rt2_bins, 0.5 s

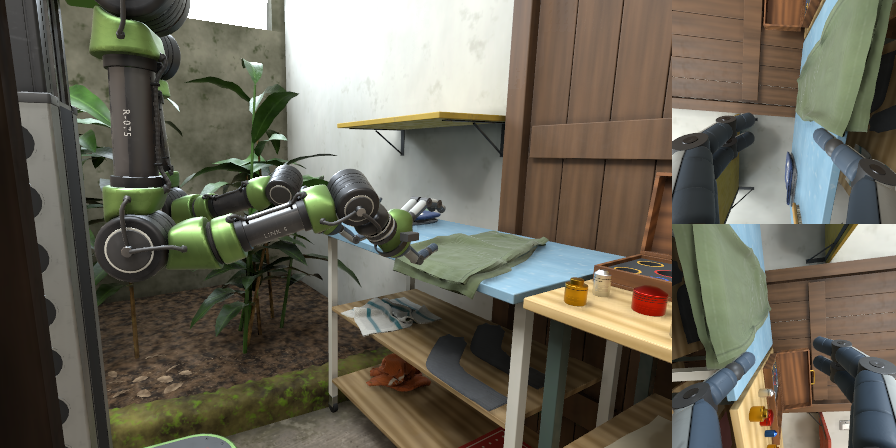R 589 -246 918, 96 28 -4, 4 1 100, 63, tips 0 -41 145, 12 40 147, -12 40 147. L 567 -36 916, 100 -7 -4, -4 0 -100, 64, tips 0 41 145, 12 -39 146, -12 -40 146. Base. Camera 84 -906 1073, 40 90 -18, 92 -40 0

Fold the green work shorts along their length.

0 128 128 118 128 128 128 126 128 128 128 128 128 128 128 128 128 128 128 118 128 128 128 125 128 128 128 128 128 128 128 128 128 128 128 128
